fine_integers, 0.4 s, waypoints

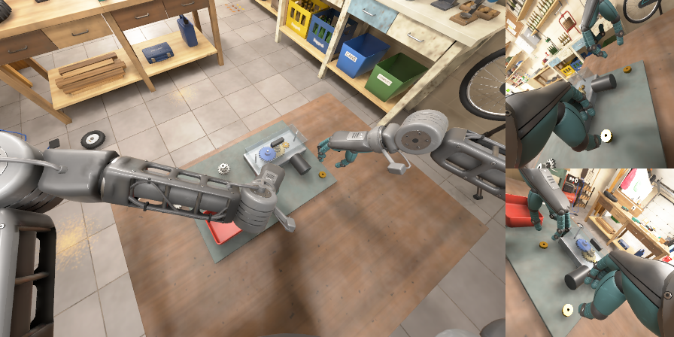R 451 -289 117, -2 1 -100, 66 75 -1, 36, tips 15 21 125, 24 72 126, 6 72 125, -10 40 66. L 403 -93 84, 12 -1 -99, -83 54 -11, 35, tips 15 -21 124, 24 -72 125, 6 -72 125, -10 -40 66. Base. Head -8 64. Camera 222 -9 596, 44 -6 -90, -13 -99 0
45056,-28887,11713,-10963,-29230,-16,3604,1475,2108,12458,2390,7231,12568,647,7195,12502,-986,4045,6591,40330,-9280,8372,-14549,26661,-972,3548,1475,-2142,12433,2405,-7169,12522,577,-7210,12498,-994,-3995,6595,0,0,0,-1346,11126

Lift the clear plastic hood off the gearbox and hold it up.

49778,-22359,13708,-13240,-27103,-1395,3591,1489,2102,12460,2387,7273,12563,641,7116,12495,-985,4071,6523,40280,-9301,10965,-5668,26995,-1400,3606,1488,-2079,12440,2402,-7175,12520,575,-7204,12501,-996,-3985,6517,0,0,0,-1350,11122
